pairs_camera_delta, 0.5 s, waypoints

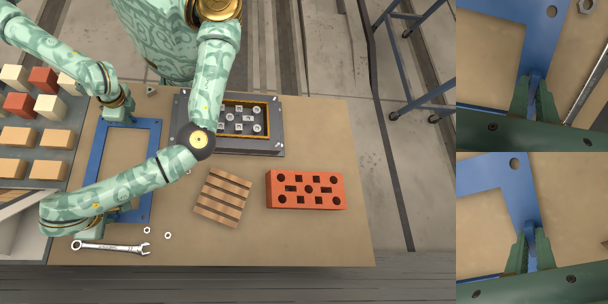R -330 -110 706, -10 31 94, 2 -95 32, 12. L -337 184 608, -11 32 94, -2 95 -32, 11. Base. Camera 691, 10 -32 -94

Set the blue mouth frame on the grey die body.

R: position x=+5 y=-13 z=-40 rotation rx=-0.1 ry=+0.0 rz=-0.1 grip=-12 | L: position x=+5 y=-14 z=-43 rotation rx=+0.0 ry=+0.0 rz=+0.0 grip=-11 | base forward=+0 left=+0 turn_left=+0.0
